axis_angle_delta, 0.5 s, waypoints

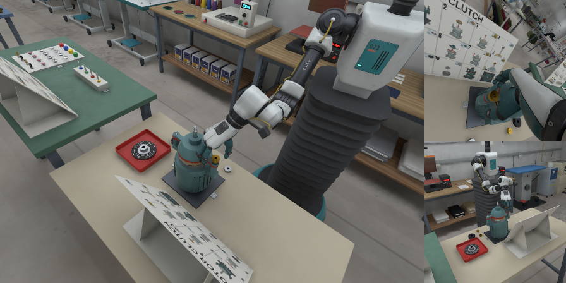R 586 -342 224, 0 0 -100, 79 -61 0, 62, tips 15 8 124, 24 85 125, 6 84 125, -10 42 59, -21 40 54. Base. Camera 1012 -171 770, -64 -28 -71, -48 87 8

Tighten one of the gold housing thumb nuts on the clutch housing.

position: 0.0 -0.1 0.0; rotation: -0.01 -0.01 1.00 48.8; gripper: 6.9; thumb: 0.0 -0.3 -0.1; index: 0.0 0.4 0.0; middle: 0.0 0.4 0.0; ring: 0.0 -0.2 0.7; little: 0.1 -0.1 0.5
base: 0.0 0.0 0.0
